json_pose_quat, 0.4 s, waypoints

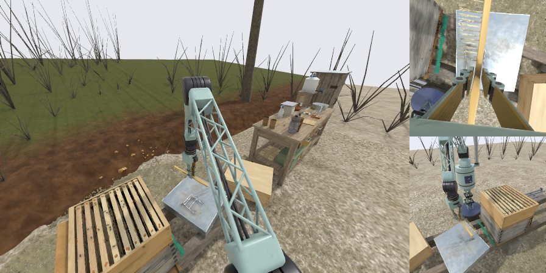R 781 -326 879, -1 2 -100, 21 -98 -2, 23. Base. Camera 49 151 1736, 67 -57 -49, -65 -76 0
{"arm": {"position": [0.781, -0.326, 0.879], "rotation": [0.008, -0.994, -0.108, 0.005], "gripper": 0.023}, "base": [0.000, 0.000, 0.000]}

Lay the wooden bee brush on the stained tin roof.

{"arm": {"position": [0.797, -0.408, 0.750], "rotation": [-0.003, -0.992, -0.127, -0.001], "gripper": 0.000}}
